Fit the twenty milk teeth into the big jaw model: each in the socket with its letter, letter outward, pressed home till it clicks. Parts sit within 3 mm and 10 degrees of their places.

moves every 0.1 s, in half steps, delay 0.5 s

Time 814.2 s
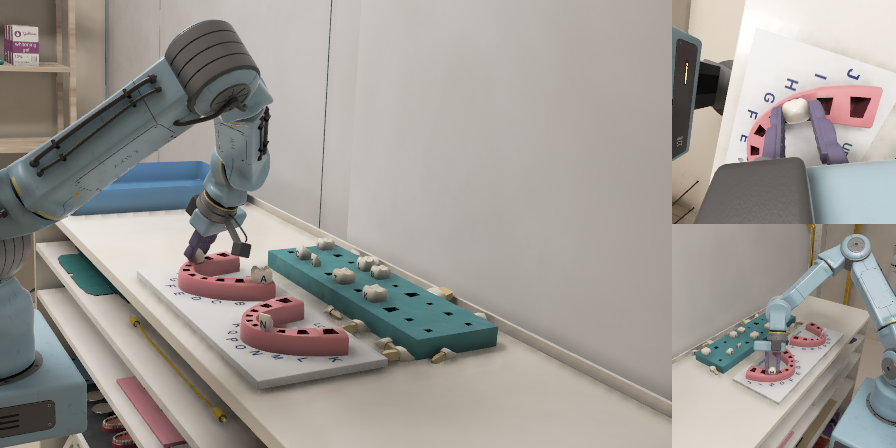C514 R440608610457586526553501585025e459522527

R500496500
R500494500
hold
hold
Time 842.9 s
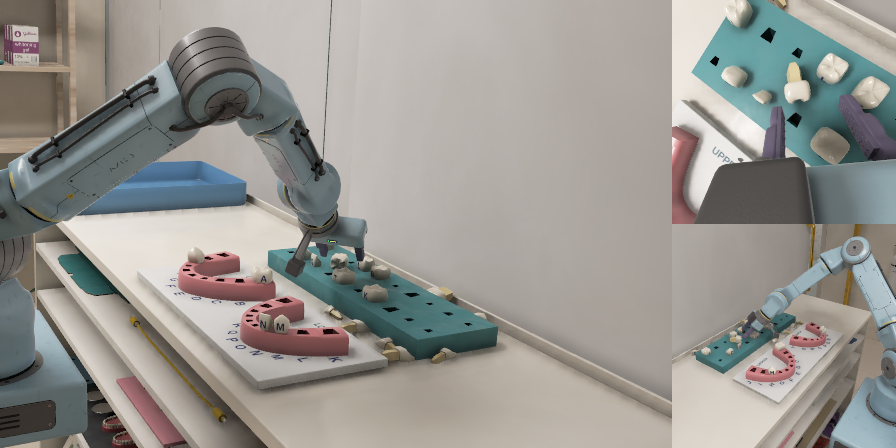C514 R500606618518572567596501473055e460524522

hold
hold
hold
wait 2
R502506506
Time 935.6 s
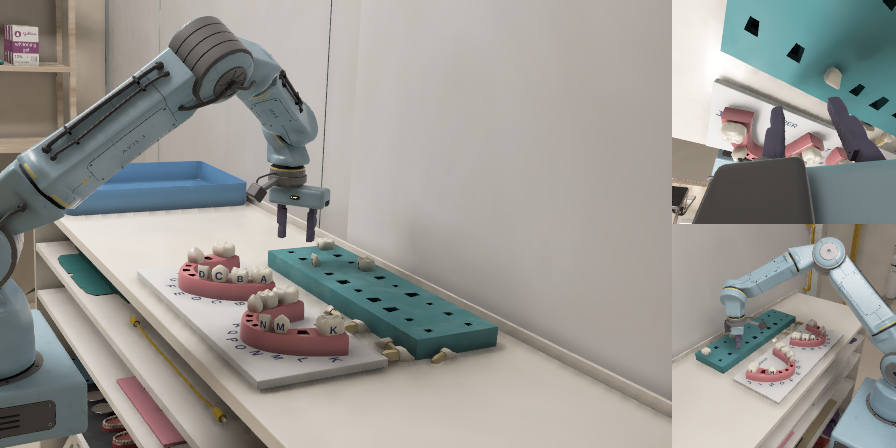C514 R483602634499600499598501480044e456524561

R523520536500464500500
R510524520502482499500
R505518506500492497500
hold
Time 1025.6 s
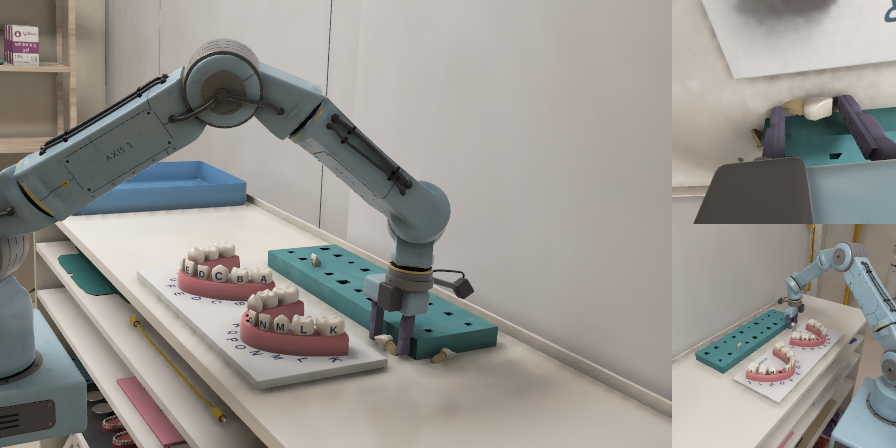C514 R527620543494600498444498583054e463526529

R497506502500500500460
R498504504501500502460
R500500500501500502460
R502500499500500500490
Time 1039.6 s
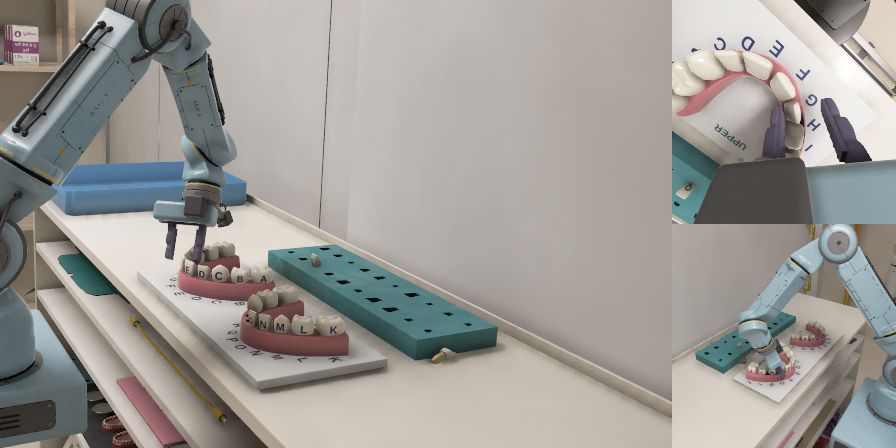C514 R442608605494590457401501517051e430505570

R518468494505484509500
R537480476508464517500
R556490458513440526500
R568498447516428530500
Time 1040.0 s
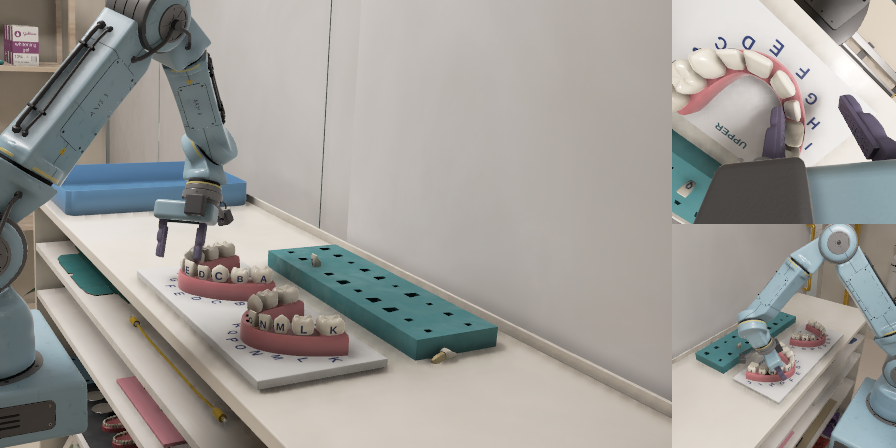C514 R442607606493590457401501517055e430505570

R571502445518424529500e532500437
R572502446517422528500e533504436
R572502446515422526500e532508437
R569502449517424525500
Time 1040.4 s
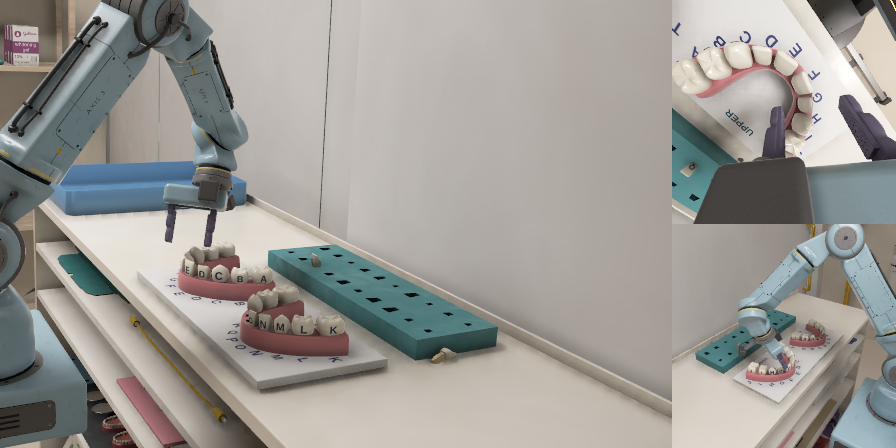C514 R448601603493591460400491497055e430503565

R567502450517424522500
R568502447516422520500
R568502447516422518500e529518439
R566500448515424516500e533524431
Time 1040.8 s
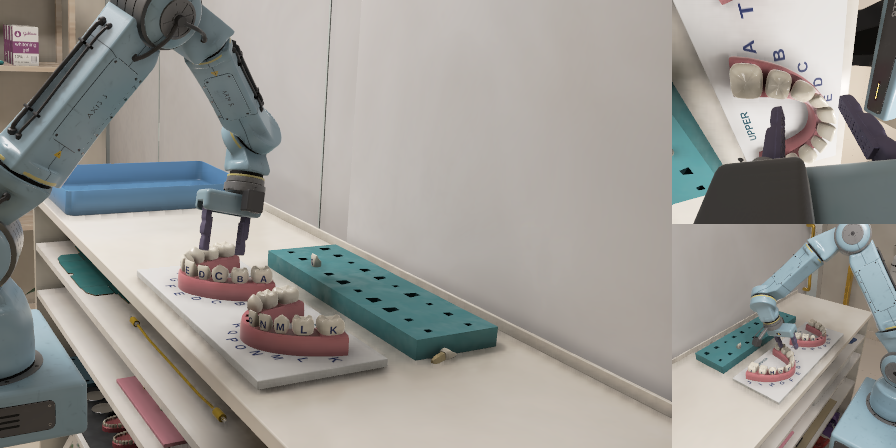C514 R465601590493595469427474436055e438503548

R566500448517426515500e534530430
R564502452515426513500e528528438
R566502451516424510500e524530443
R565502449516426510500e524532446
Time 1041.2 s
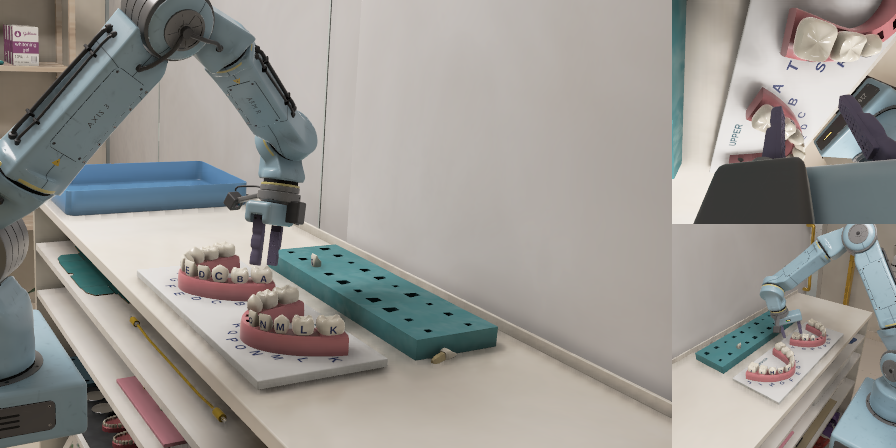C514 R480601579493597478478477405055e444506535

R565500449516426508500e522532447
R564500452516426508500e522534450
R561500452515426506500e523538454
R561502452515426503500
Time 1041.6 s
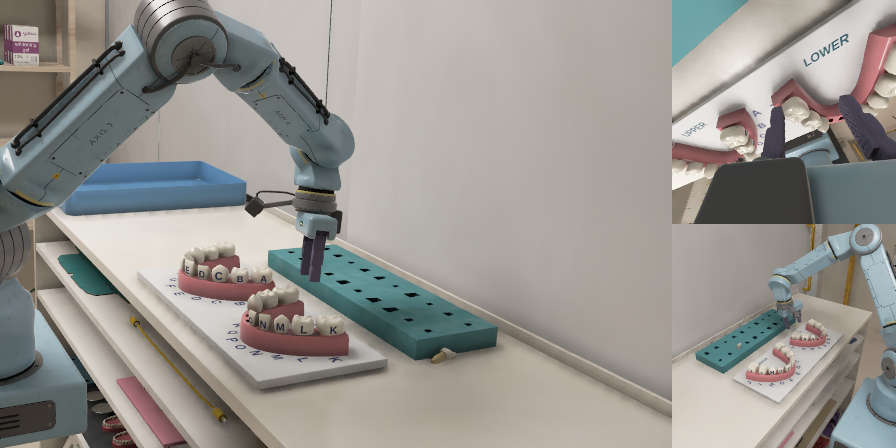C514 R493601570493599485528487405055e449511524

R561502452516428500500
R561502455516430500500
R560504456516432500500
R558504454514432499500e522548473
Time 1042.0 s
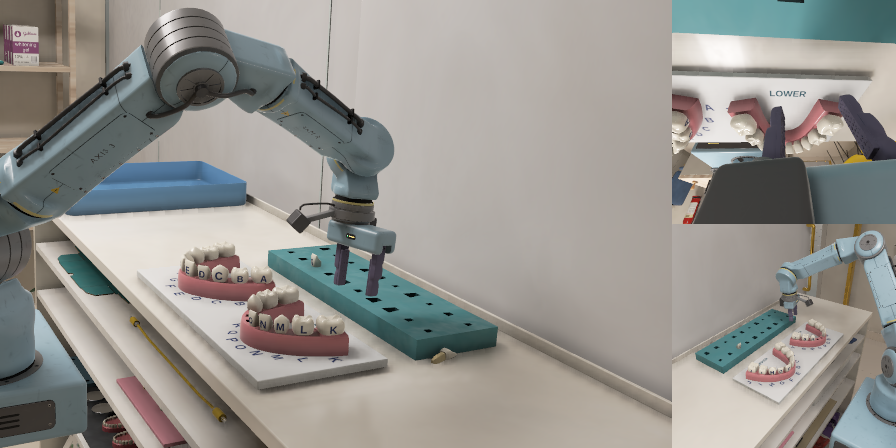C514 R507601559492599493574501433055e454518513

R557508456513432497500e521550476
R555516457515432496500
R555522460515434496500
R546532464512446496500
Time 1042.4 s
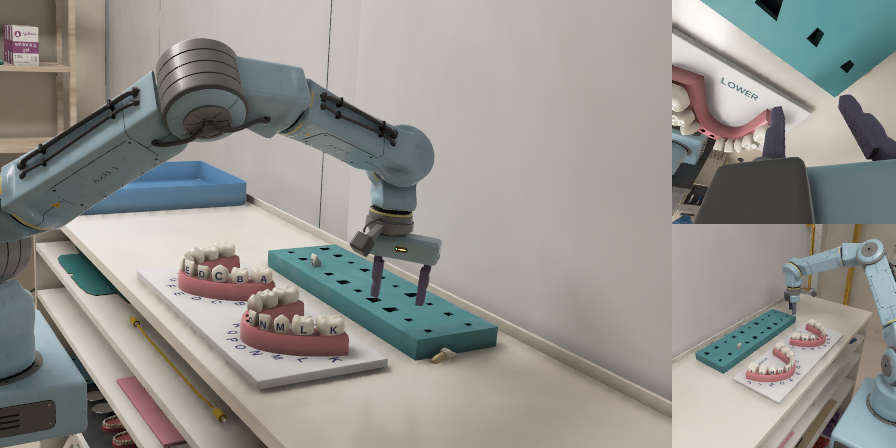C514 R520602549492600501598508481055e459527505

R534540476509458495500
R519540488505476496500
R506530498503490498500
R501516502
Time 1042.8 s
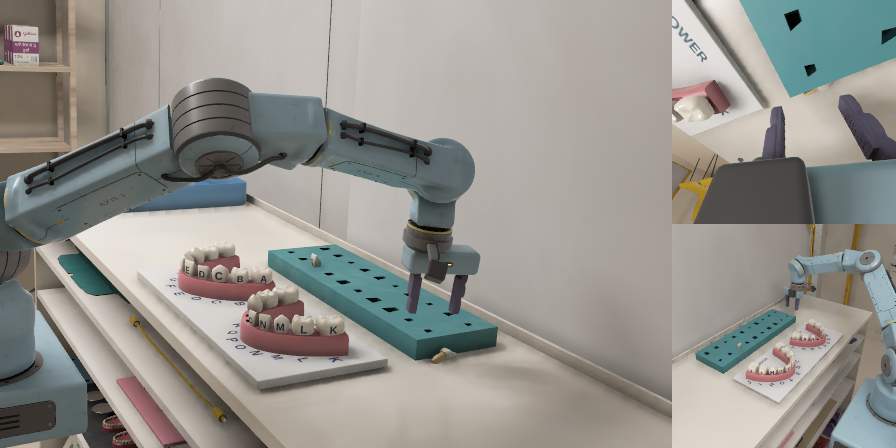C514 R532604540492599508595505531055e464537500

R500504500
hold
hold
hold
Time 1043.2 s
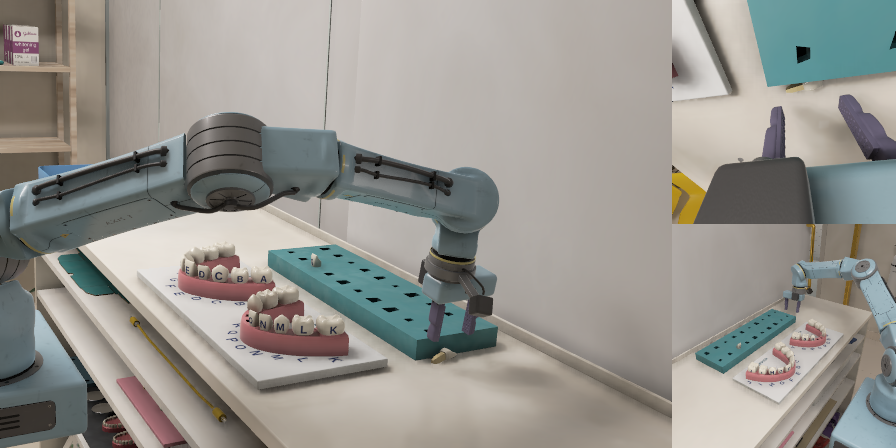C514 R538613536492599512583500555055e468547499

R497514502499500498500
R495528504499502498500
R495532504
R500526503e505518493
R500520503
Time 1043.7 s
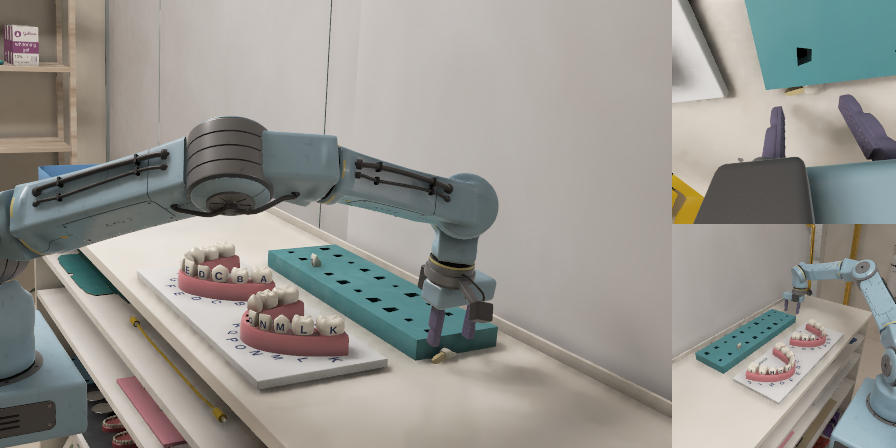C514 R539613536492599512583500555055e468548499

R500514503
R498508501
hold
hold
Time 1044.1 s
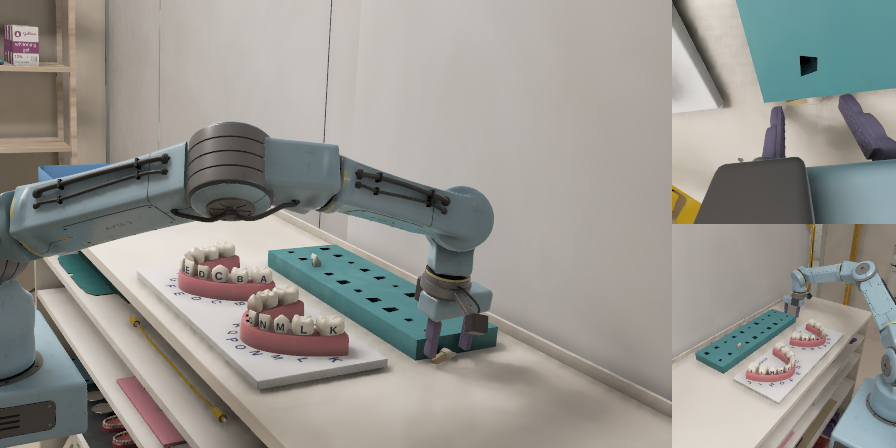C514 R538618536493599512584500555055e468549498

hold
R500500500499500498460
R500500500499500498460
R500500500500500500460
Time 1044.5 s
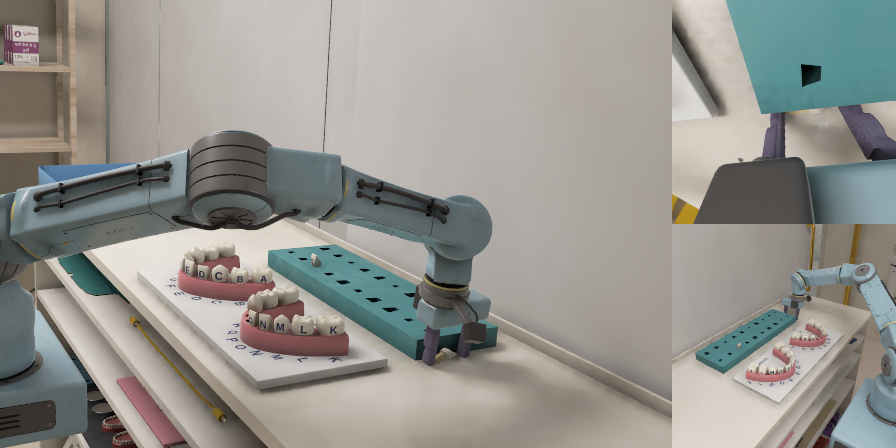C514 R538621537493599512584500555055e469551497

R502500499500500500490
R500500500500500500490
R500500500500500500490
R500494500
R500484500
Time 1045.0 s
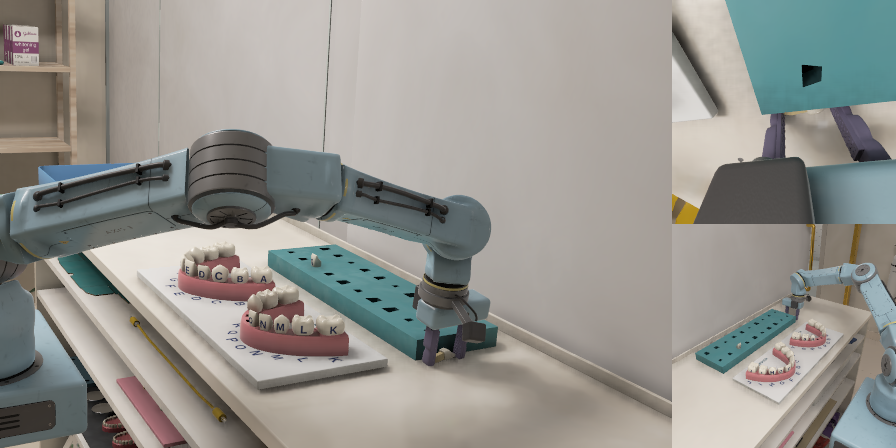C514 R538621537493599511584500555046e469551497

R500470500
R500458500
R500456500
R498466501
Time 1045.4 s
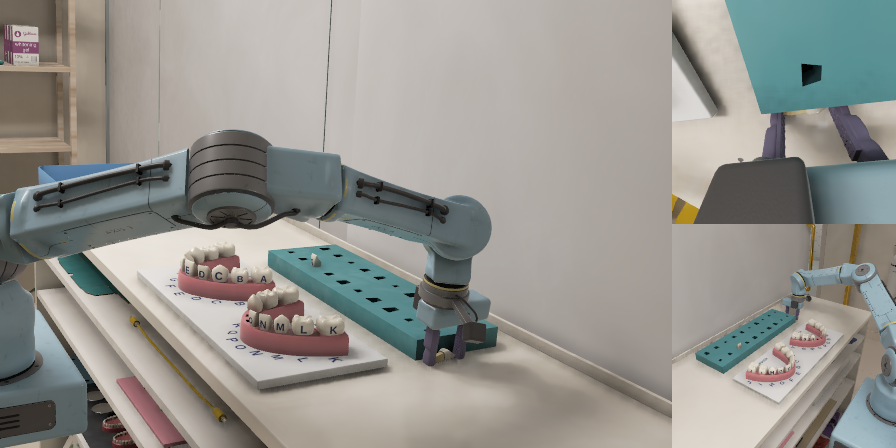C514 R538621537493599511584500555045e469551497

R500480500
R500490500
hold
hold
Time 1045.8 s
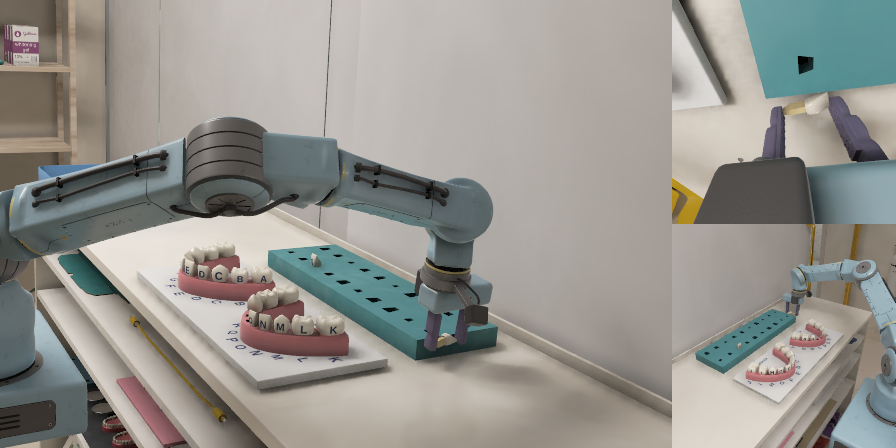C514 R538613537493599511584499555045e468546498

hold
hold
R499484508502514503500
R496470518504534505500
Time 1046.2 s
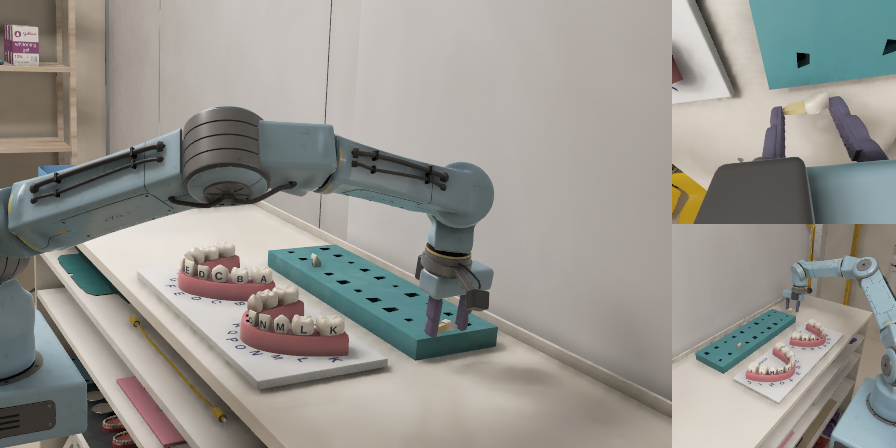C514 R538610537493599511584500555045e467545499

R492472532506558511500e498490507
R487482545508580517500e498486514
R488492553509590521500e498478524
R486496554508592524500e494464538
R488500553509594528500e496470536
R486500554507596532500e498482527
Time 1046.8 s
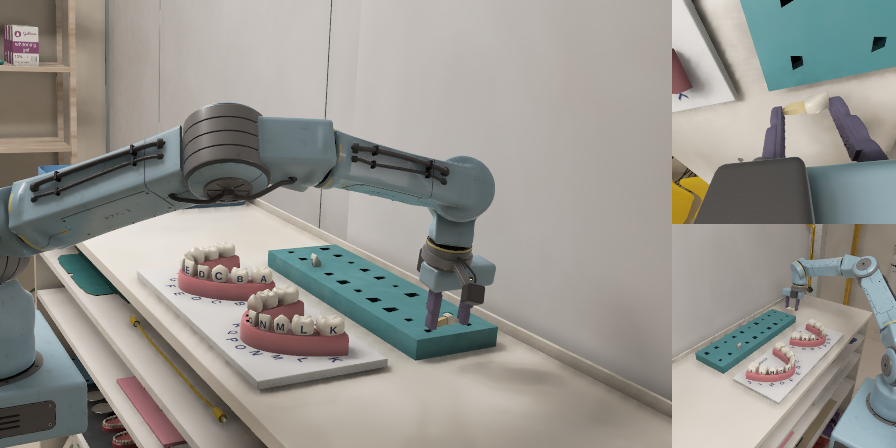C514 R537606539493599514592501539045e466543500

R486500554507596535500e500490520
R488498555507594538500e499492518
R488498555506592541500e499492518
R486498554506592543500
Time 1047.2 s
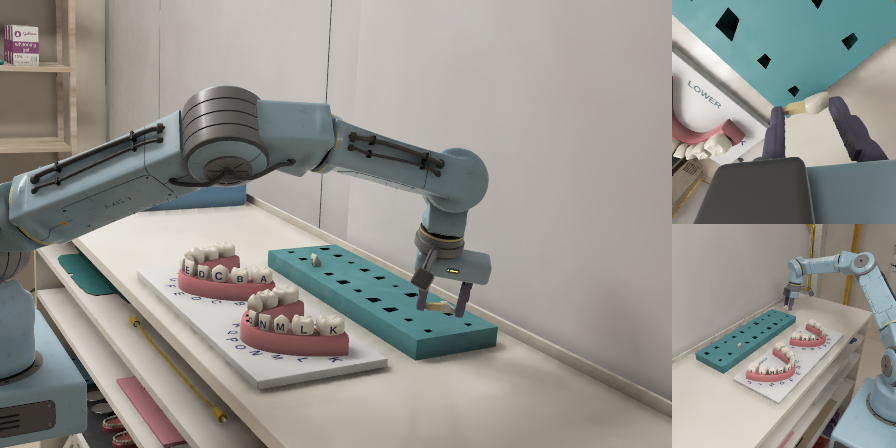C514 R535604549490596525597514483045e466538505

R486498554506590543500
R488498555507588545500
R489498554509588547500
R491500553510586545500
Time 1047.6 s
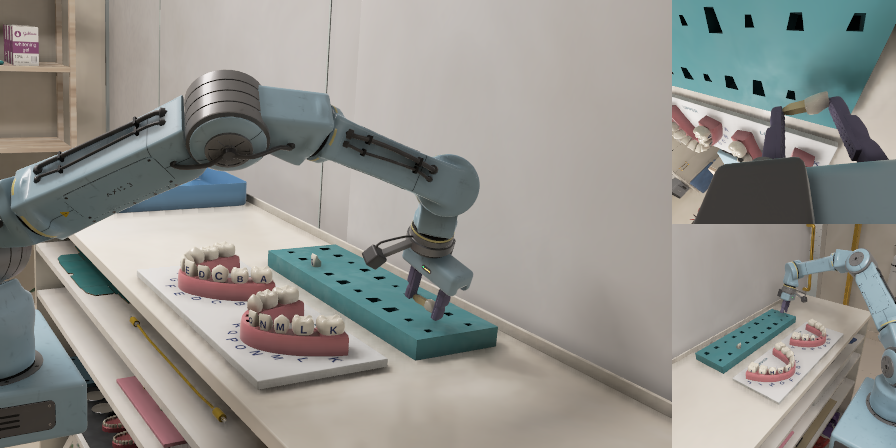C514 R532604561488592538556538426045e466535510

R489498554512584544500
R489498551513582543500
R491498550519578541500e488482507
R493496549521576537500e489484499
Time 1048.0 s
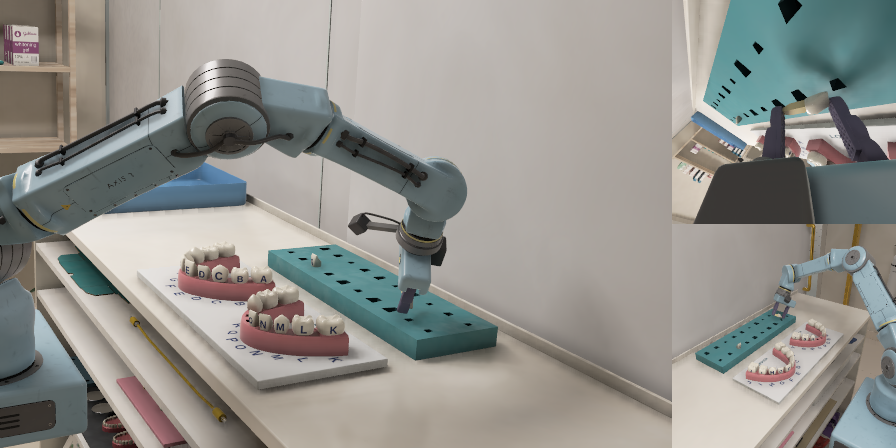C514 R529604574488585551476548416045e465532516

R495496545525570531500e488486491
R495498542528564526500
R495504539531562524500
R497508538534558524500
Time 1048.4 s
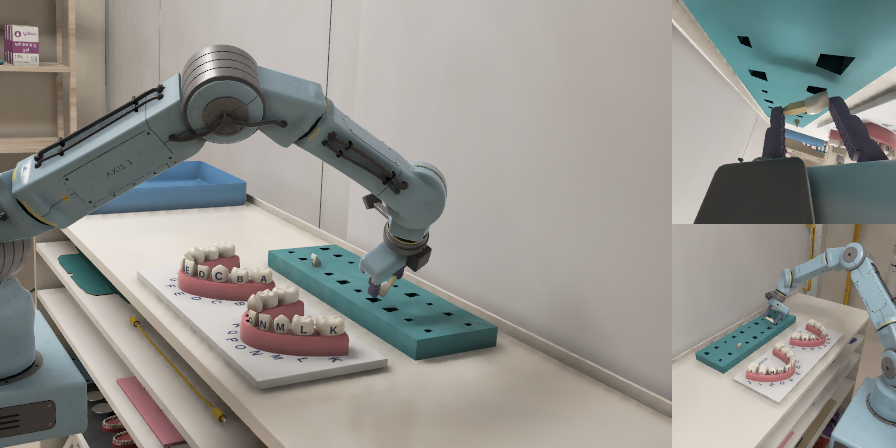C514 R526604586498577563419536454045e462527520

R497518532533548520500
R497528522528534516500
R497528512517520509500
R499524506508508504500
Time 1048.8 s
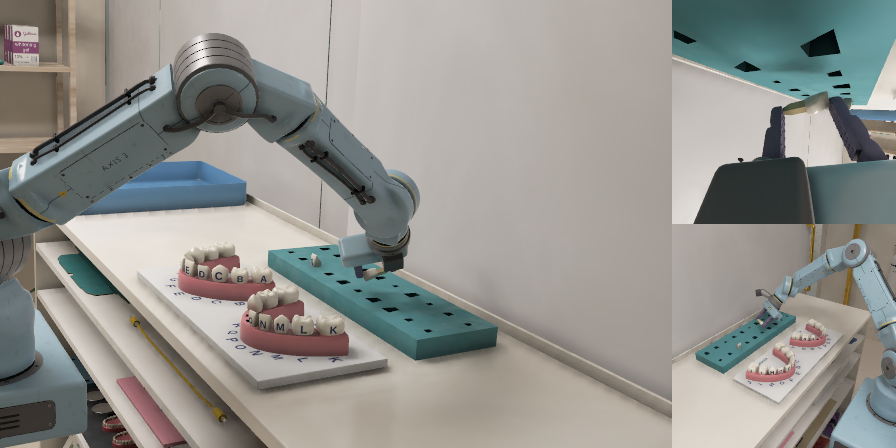C514 R525603595514567573402520501045e461525519

R500516503503502500500
hold
hold
R500504500500500500510
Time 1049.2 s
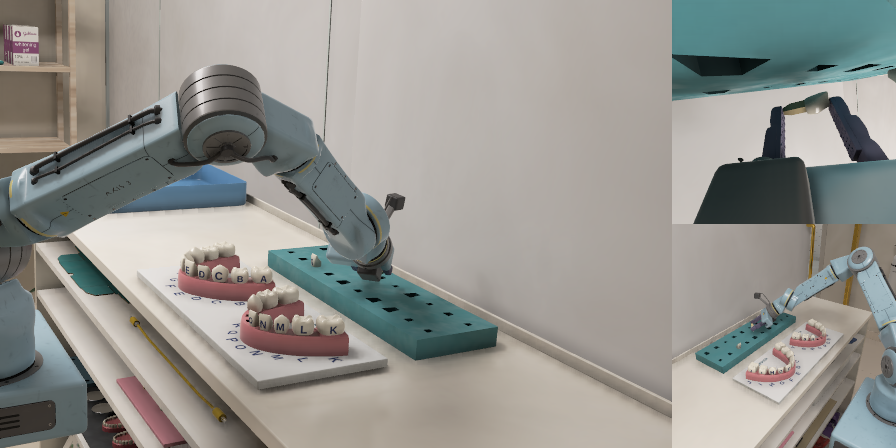C514 R525607601532554578407499538045e465537507

hold
hold
hold
R500498500
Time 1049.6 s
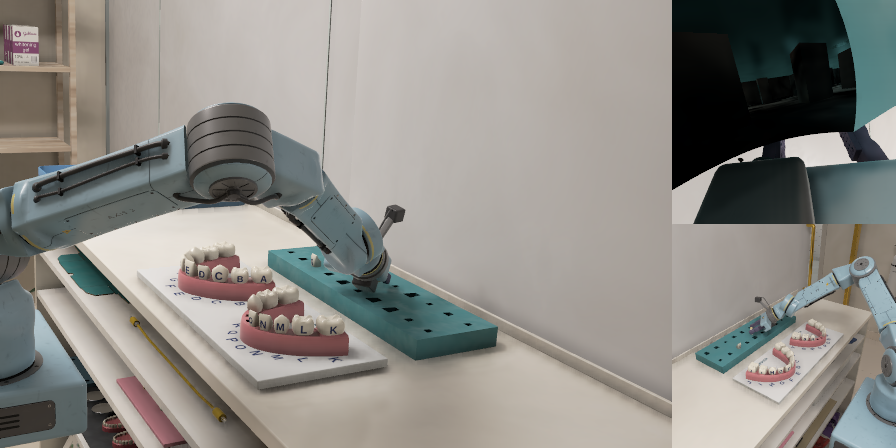C514 R524611602534552579409496542045e468544502

R497492490
R493484475
R493474475499500498500
R496470488496498498500
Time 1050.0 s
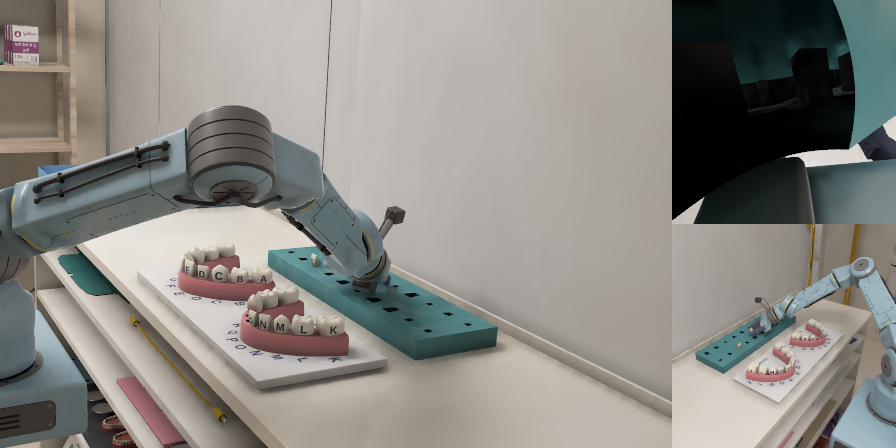C514 R524611602534552579409496542055e468545502

R494478502483490498500
R491486507469482496500e467400604
R487488510458476495500e462408621
R487498505451470495500e462428626
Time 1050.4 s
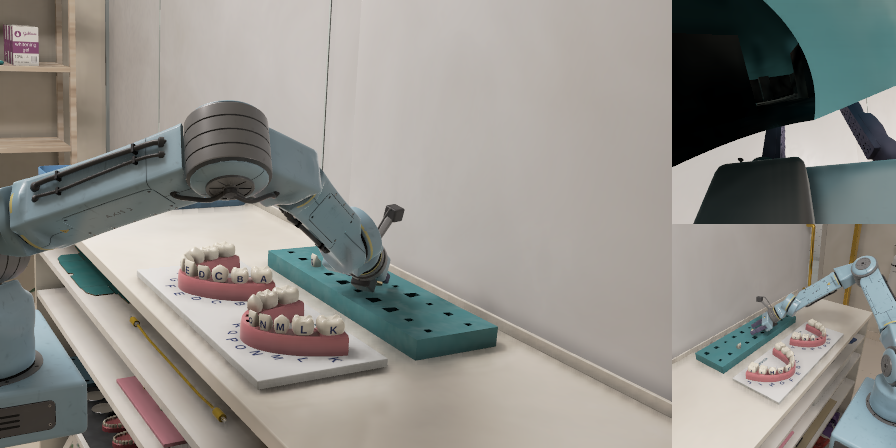C514 R524609600534552579409496542055e466543500

R485502507449466497500
R483504508449464499500
R484504505451460503500
R485504507452458504500
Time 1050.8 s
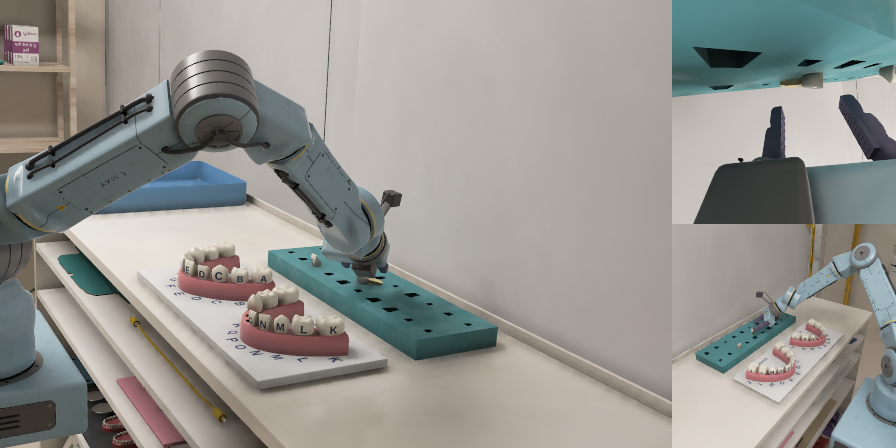C514 R522604599528563573406505533055e459523518

R484504505452456507500
R482504509456452509500
R482506509457448506500
R485506510459442499500
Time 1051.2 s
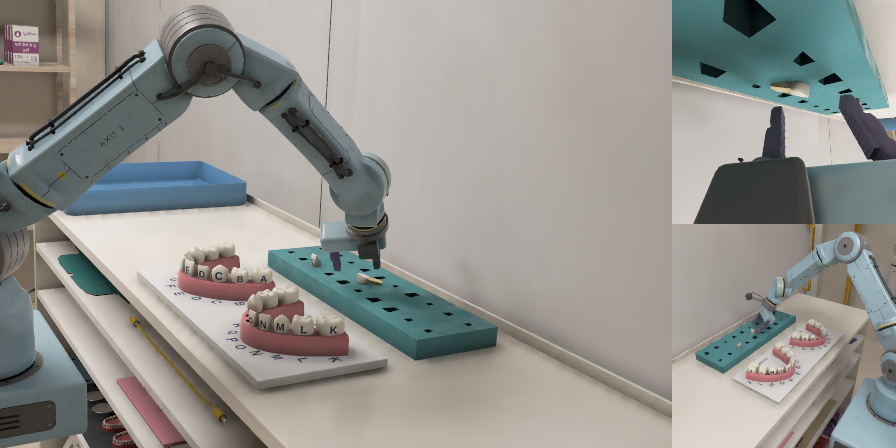C514 R519605600516583554401514508055e454516537

R483502514463438491500
R485502514467436480500
R488502517474440470500
R492500516479446463500e460470524
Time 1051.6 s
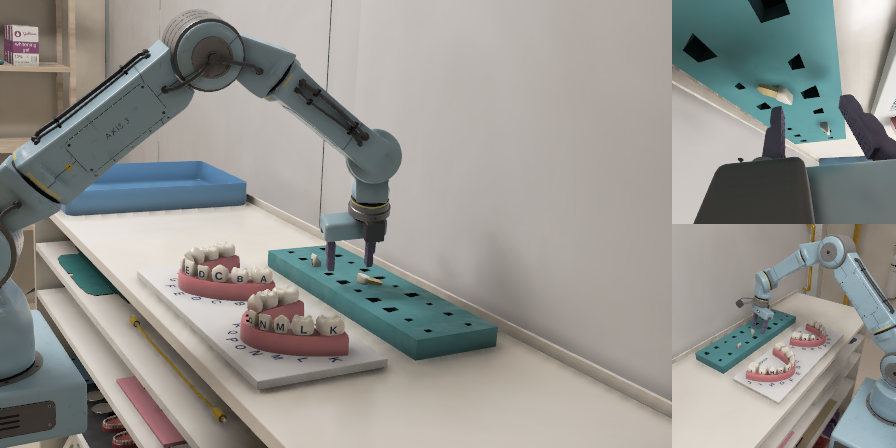C514 R515605601498597526404506471055e453518553

R494500515482450461500e456468522
R494498515480454462500
R495498514481462466500
R499500511485470474500
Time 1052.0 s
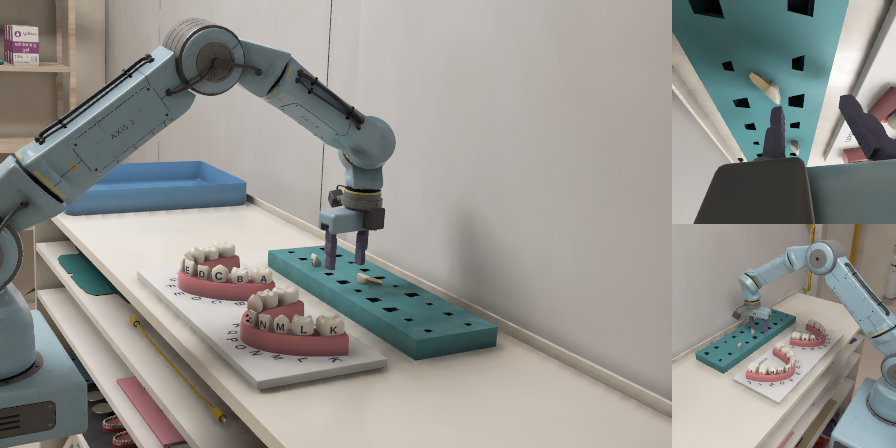C514 R512605604504600495430499428055e448518566

R505504503489480483500
R513506497
R515506493
hold
